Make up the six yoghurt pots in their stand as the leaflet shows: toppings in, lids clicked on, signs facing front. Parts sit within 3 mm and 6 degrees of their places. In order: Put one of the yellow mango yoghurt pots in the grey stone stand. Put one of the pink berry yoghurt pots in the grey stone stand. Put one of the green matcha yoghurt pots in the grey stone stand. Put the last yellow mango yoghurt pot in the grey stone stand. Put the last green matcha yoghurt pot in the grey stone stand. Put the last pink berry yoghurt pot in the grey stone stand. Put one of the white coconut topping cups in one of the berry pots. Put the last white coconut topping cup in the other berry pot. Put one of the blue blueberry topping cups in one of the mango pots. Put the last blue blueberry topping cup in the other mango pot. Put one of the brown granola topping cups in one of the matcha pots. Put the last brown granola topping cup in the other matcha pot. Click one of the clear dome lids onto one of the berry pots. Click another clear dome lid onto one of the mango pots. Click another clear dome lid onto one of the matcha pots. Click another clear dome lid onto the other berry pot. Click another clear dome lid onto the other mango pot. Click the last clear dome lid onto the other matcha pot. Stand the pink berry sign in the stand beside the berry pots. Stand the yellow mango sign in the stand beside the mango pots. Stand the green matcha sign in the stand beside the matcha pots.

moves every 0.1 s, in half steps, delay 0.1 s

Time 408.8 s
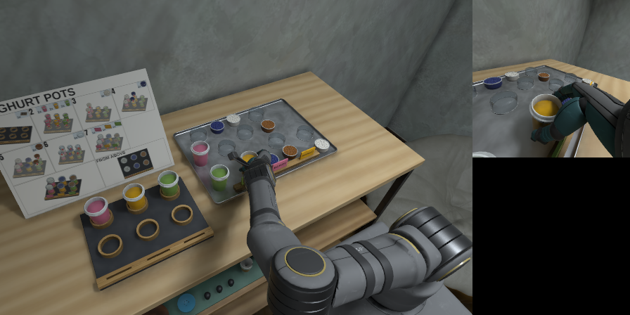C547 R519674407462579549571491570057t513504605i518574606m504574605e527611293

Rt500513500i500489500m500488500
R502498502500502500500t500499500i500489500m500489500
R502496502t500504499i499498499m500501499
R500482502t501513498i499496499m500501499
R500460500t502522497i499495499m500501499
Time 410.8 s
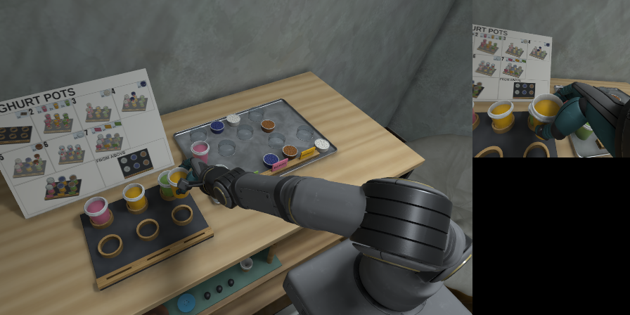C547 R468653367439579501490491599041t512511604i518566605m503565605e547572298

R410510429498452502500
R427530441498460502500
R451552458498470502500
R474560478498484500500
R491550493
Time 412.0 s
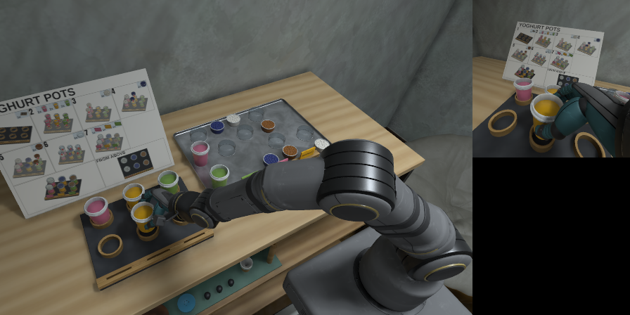C547 R452665353440579483463491592041t512511604i518566605m503565605e540576312

R502518502498500494500
R502526502
R502528500
R502524500
R502524500
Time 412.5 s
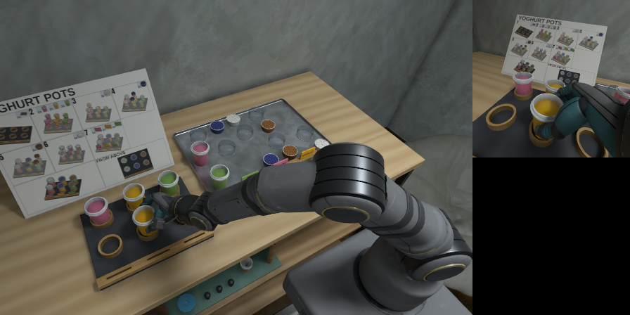C547 R452670353442580483462493592041t512511604i518566605m503565605e538579313

hold
R502506502
hold
hold
Rt501509499i499494499m500497499
Rt499500500i499500500m500500501
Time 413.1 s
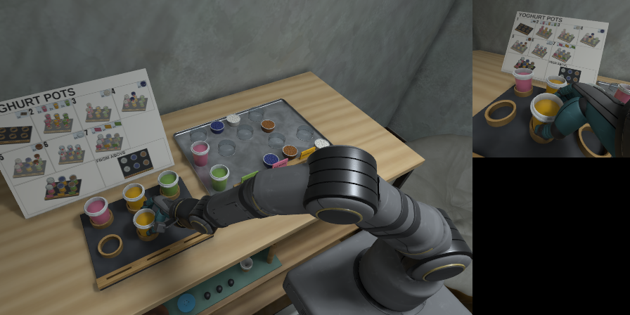C547 R452672353442580483462493592042t513511604i518566605m503565605e537580313

Rt499499500i500501500m500501500
R502500502498502500500t499498500i500501500m500502500
Rt499498500i500502500m500502500
R502496502t500497500i500502500m500503500
R506482504500502500500t500493500i500508500m500509500
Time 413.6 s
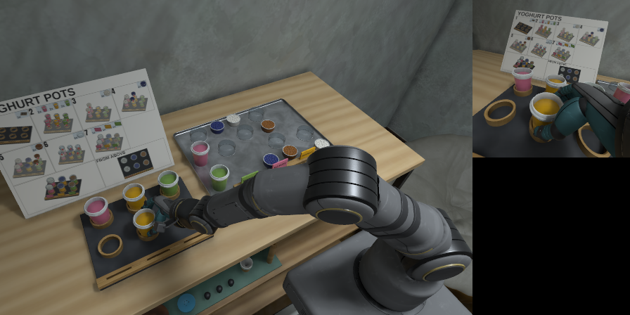C547 R452672353442580482463494593048t512508604i518569605m503568605e537580313

R517464511t500488500i500513500m500513500
R538446527500506500500t500486500i500514500m500515500
R562440547500510500500t500490500
R588446569500516502500
R603458586502520502500e556454524
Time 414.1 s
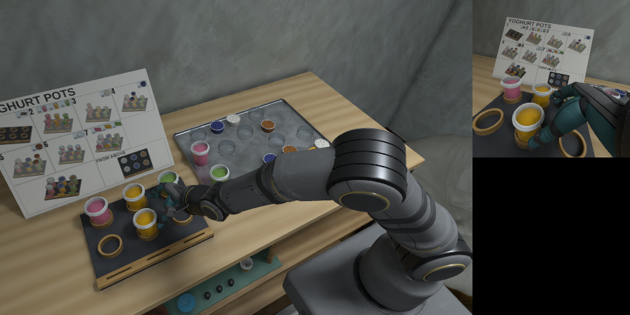C547 R463661361441580486469493595079t512493604i518585605m503585606e546570315

R612472596502522502500e552464526
R614480600500524502500
R614486602500524500500
R610490598500524500500
R599500587502522500500
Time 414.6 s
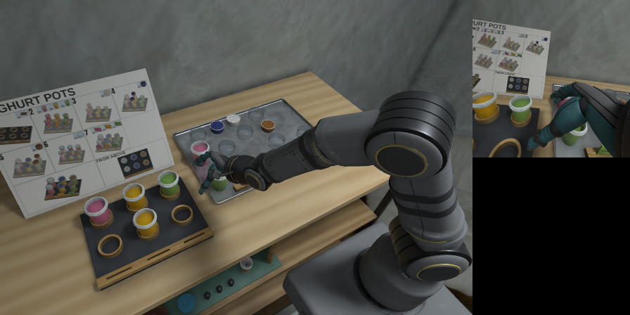C547 R489656384438579498487492599079t512493604i518585605m503585605e558563323

R582514572502518502500
R550528544
R522536520500504500500
R504526504
R500512500
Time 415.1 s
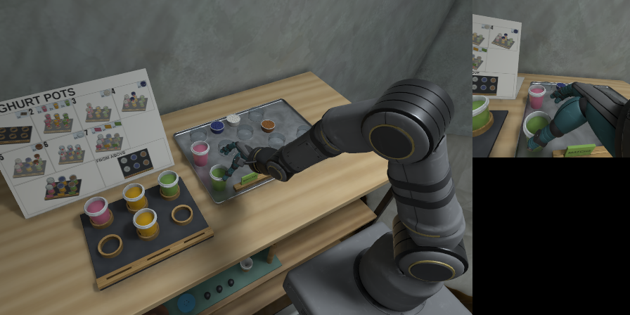C547 R500661394438578504495491600079t512493604i518585605m503585605e558564328

hold
hold
hold
R498512500
R494526498500502500500
R490542499
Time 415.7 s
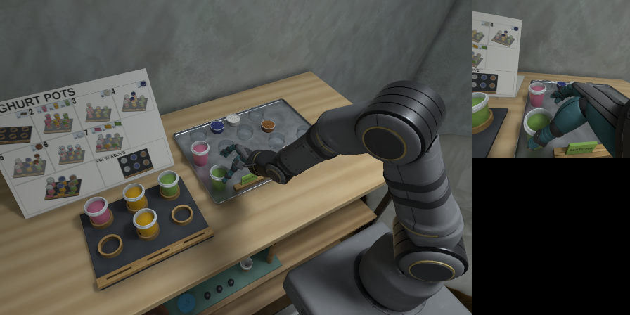C547 R499664393438579504496491600079t512493604i518585605m503585605e555566329

R488548499
R488546501e459532509
R490534503e466526505
R496520502
hold
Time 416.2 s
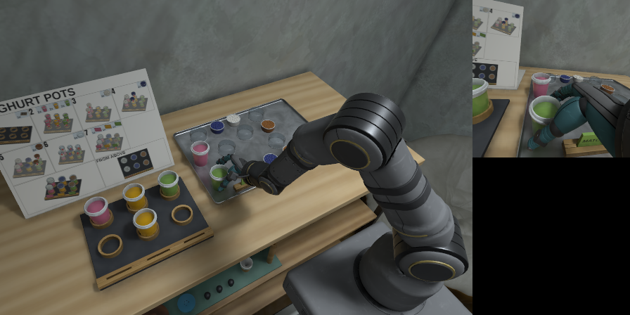C547 R496673393438579505496491600079t512493604i518585605m503585605e547572331

hold
hold
Rt500506500i499494500m501495500
Rt500512500i499488500m501489500
Rt500512500i500489500m500488500
R500498500500502500500t500510500i500489500m500488500
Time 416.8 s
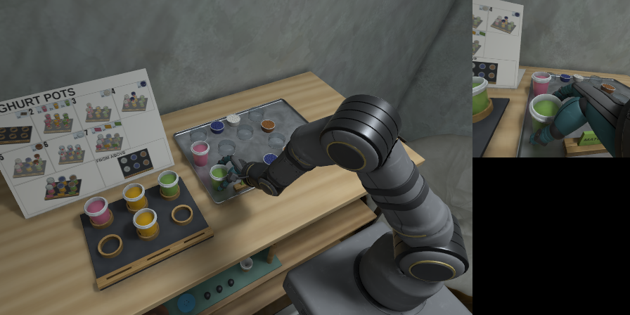C547 R496674393438579505496491600059t513503605i517575605m504576605e546573331

Rt500511500i500489500m500488500
R500500500500502500500t500512500i500489500m500488500
R502500502t500511500i500489500m500489500
R502498502t500504499i500498499m500501499
R498486498t501511499i500495499m500501499
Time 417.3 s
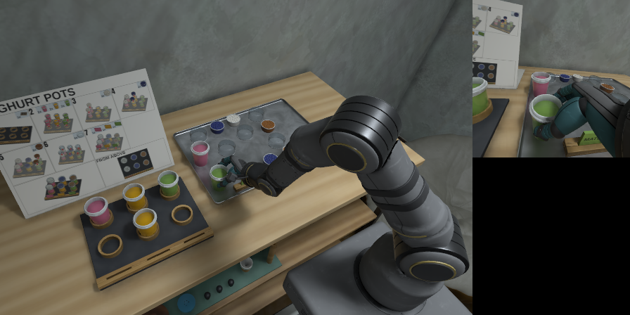C547 R496674393438579505497491600043t513509605i518565606m503564606e546573331

R493472492500498500500t501518497i500492498m500499498
R480458475500492500500t502516498m500497499
R465450457500486500500t502518497i499488498m500493499
R445450436500478500500
R432456419500474500500
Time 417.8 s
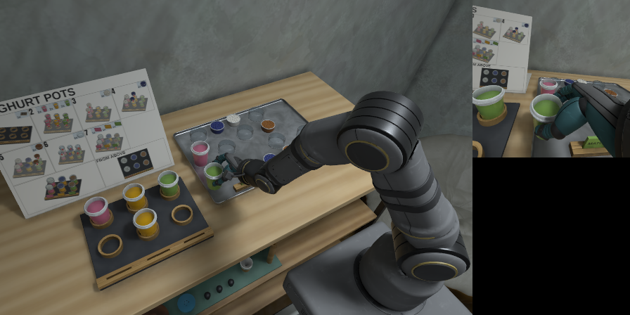C547 R490665386438579501490491599041t512511605i517566605m503565605e552567326

R425464412500470500500
R423472410500470500500
R436490425498474502500
R452510444498480502500
R473524468
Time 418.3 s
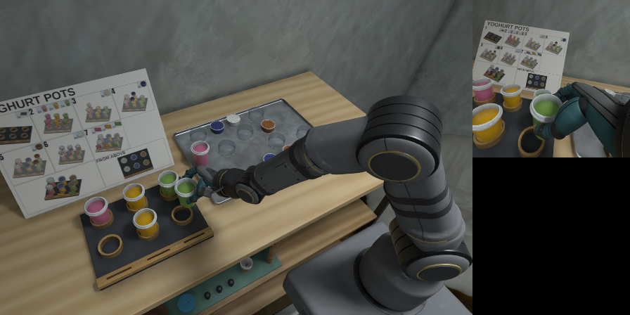C547 R474661366439578487469491595041t512511605i517566605m503565605e552566321

R489528487500494500500
R500520498e484512497
hold
hold
hold
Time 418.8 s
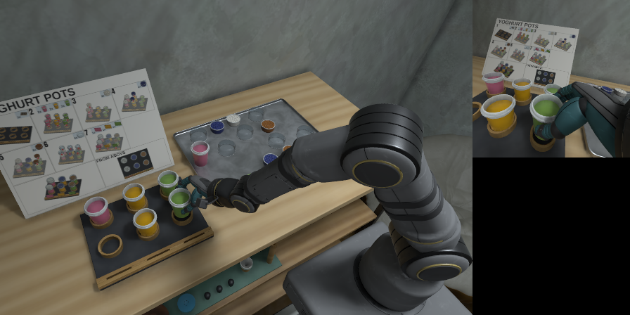C547 R472665364440579486466491594041t512511605i517566605m503565605e549569321

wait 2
R500508504496500500500
R500518506494500498500
R500526506
R502528502
R502526500
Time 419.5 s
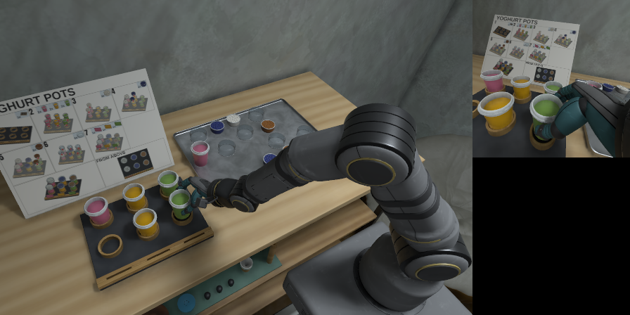C547 R472669365440579484466494594041t512511605i517566605m503565605e546571323

R500522502
R500514502
hold
hold
R502502502500502500500t500513498i500491499m500496499
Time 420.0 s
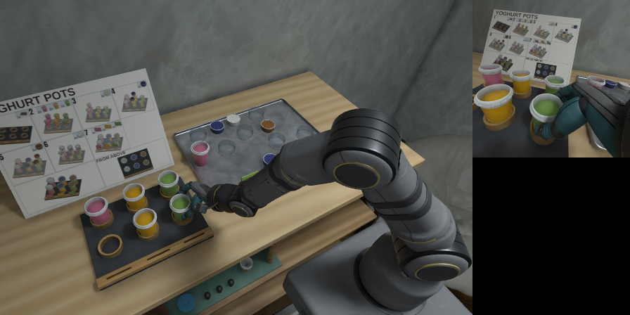C547 R472672365440578484466494594041t513511605i517566605m503565605e544573323

Rt500504500i500497500m500499500
Rt500499500i500501500m500501500
Rt500499500m500502500
R502502500500502500500t500499500i500502500m500502500
R502496500t500498500i500502500m500503500
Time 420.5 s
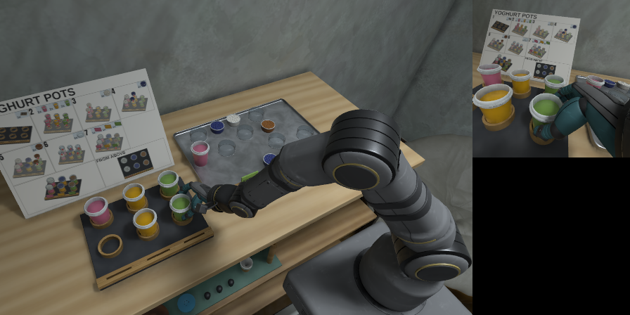C547 R472672365440578484467494594045t513509605i518567605m503566605e544573323

R502480502t500495500i500506500m500507500
R506458504t500490500i500511500m500512500
R511426513500502500500t500486500i500515500m500516500
R516404527500504500500
R523400562500512500500
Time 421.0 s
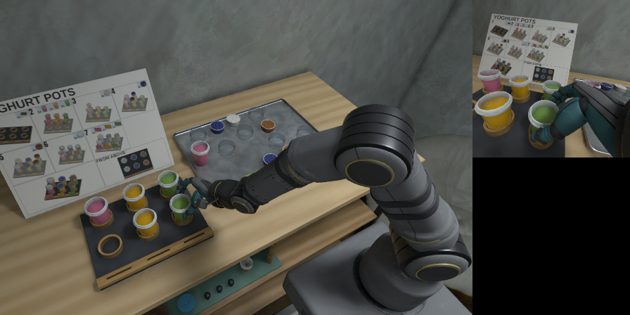C547 R473665366440578485468493595066t513500605i518579605m503578605e549569322

R530416598500518500500i500502500
R530454628500524500500
R529490644502526500500
R526516650502528500500
R525526646502528500500
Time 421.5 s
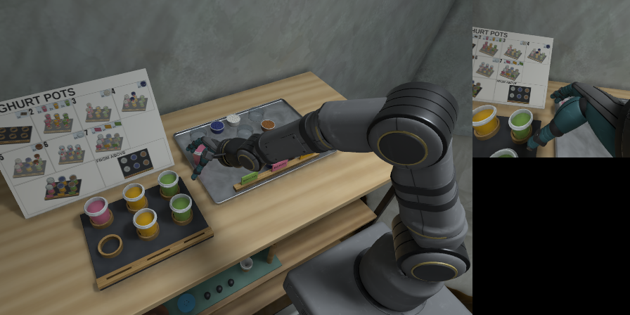C547 R479650388438578494482493598079t513493604i518586605m503585605e557564327

R524534631502526500500
R520542607502522500500
R513546565
R506544528502506500500
R500530506
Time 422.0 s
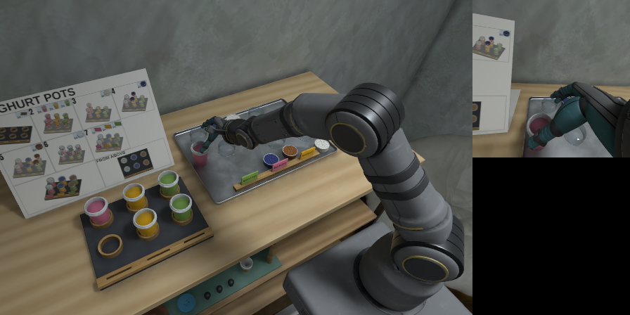C547 R484659417439579507501492600079t513493604i518585605m503585605e548575340

R500514500
hold
hold
R498512500e488510497
R494526498500500502500
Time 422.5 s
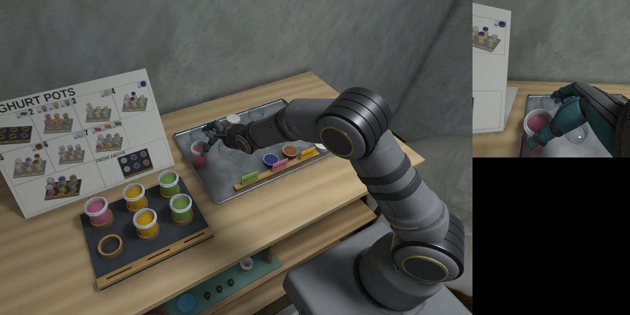C547 R484663417439579508501491600079t513493604i518585605m503585605e547577340

R490542499
R488548501
R488546501
R490536501
R496520500
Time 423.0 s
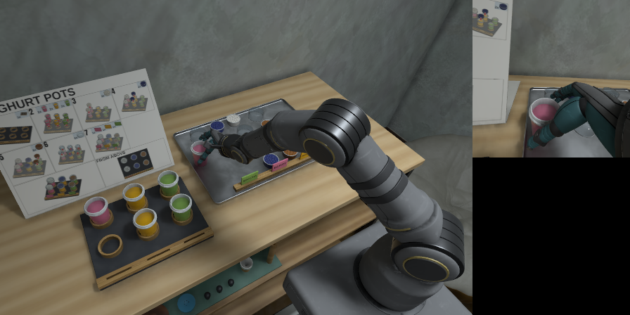C547 R481673417438578508501491600079t513493604i518585605m503585605e541584342

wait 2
R502500502
hold
Rt500503500i500497500m500497500
Rt500508500i500491500m500492500
Rt500512500i500488500m500488500
R502498500500502500500t500511500i500489500m500488500
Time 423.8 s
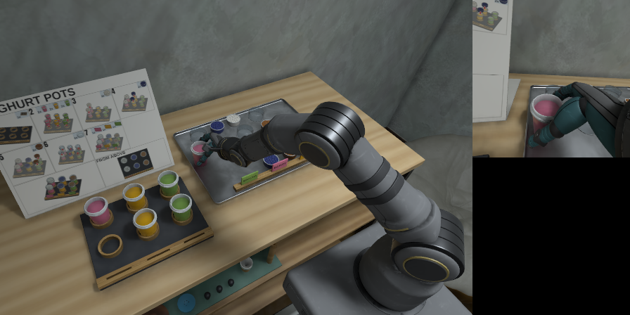C547 R481674417438578508501491600068t513499605i518579606m503580605e541584342

Rt499510500i500489500m500488500
Rt499511500i500489500m500488500
Rt500511500i500489500m500488500
R500500502500502500500t500500499i500499500m500501500
R500496500t501507499i500497499m500501499
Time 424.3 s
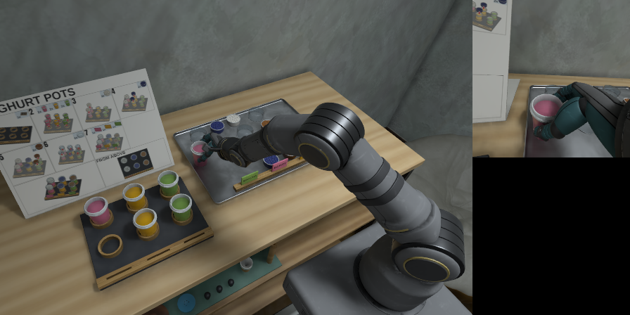C547 R481674417438578508502491600043t513509605i518566606m503564606e540584341

R500482500t501514498i500493498m500499498
R500458498t501516498i500491498m500496498
R493426488500498500500t501518497i500488498m500493499
R482404471500494500500t502517498
R461402441500490500500
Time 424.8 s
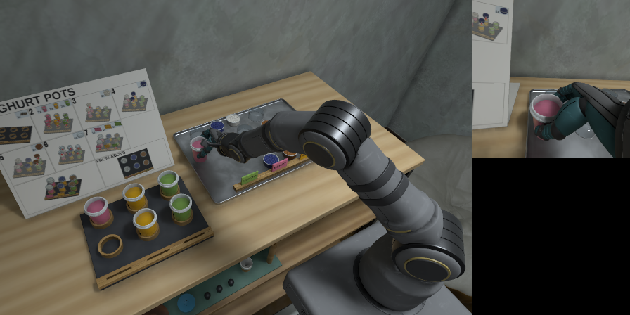C547 R480665415438578508502491600041t512511604i518566605m503565605e544578337

R443414412500486500500
R427442387500482500500
R420468378500478500500
R418486374500478500500
R416492372500478500500
